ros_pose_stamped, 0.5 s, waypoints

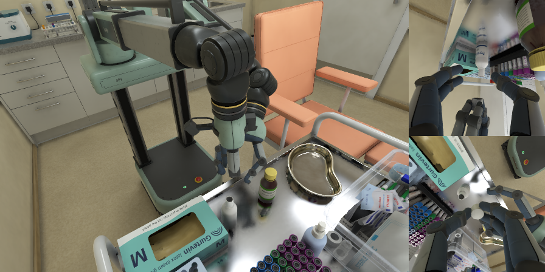R 738 -129 962, -1 6 -100, -85 52 4, 11, tips 0 -16 144, 12 12 146, -12 12 146. L 719 -104 905, 39 -68 -62, 87 50 0, 50, tips 0 35 145, 12 -33 146, -12 -33 146. Camera 988 -336 1312, -67 39 -63, 54 84 -6
right_pose: {position: {x: 0.7382, y: -0.1288, z: 0.9617}, orientation: {x: -0.489, y: 0.872, z: 0.030, w: 0.011}}
right_gripper: {position: 0.0109}
right_thumb: {thumb_x: 0.0000, thumb_y: -0.0158, thumb_z: 0.1443}
right_index: {index_x: 0.0115, index_y: 0.0119, index_z: 0.1459}
right_middle: {middle_x: -0.0115, middle_y: 0.0124, middle_z: 0.1460}
left_pose: {position: {x: 0.7194, y: -0.1035, z: 0.9054}, orientation: {x: 0.452, y: 0.779, z: -0.220, w: 0.375}}
left_gripper: {position: 0.0505}
left_thumb: {thumb_x: 0.0000, thumb_y: 0.0347, thumb_z: 0.1452}
left_index: {index_x: 0.0115, index_y: -0.0329, index_z: 0.1462}
left_middle: {middle_x: -0.0115, middle_y: -0.0329, middle_z: 0.1462}

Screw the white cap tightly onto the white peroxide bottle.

right_pose: {position: {x: 0.7410, y: -0.1330, z: 0.9656}, orientation: {x: -0.510, y: 0.860, z: 0.031, w: 0.012}}
right_gripper: {position: 0.0000}
right_thumb: {thumb_x: 0.0000, thumb_y: 0.0096, thumb_z: 0.1310}
right_index: {index_x: 0.0115, index_y: -0.0075, index_z: 0.1370}
right_middle: {middle_x: -0.0115, middle_y: -0.0079, middle_z: 0.1367}
left_pose: {position: {x: 0.7522, y: -0.1334, z: 0.8606}, orientation: {x: 0.452, y: 0.777, z: -0.217, w: 0.380}}
left_gripper: {position: 0.0511}
left_thumb: {thumb_x: 0.0000, thumb_y: 0.0353, thumb_z: 0.1453}
left_index: {index_x: 0.0115, index_y: -0.0333, index_z: 0.1463}
left_middle: {middle_x: -0.0115, middle_y: -0.0333, middle_z: 0.1463}
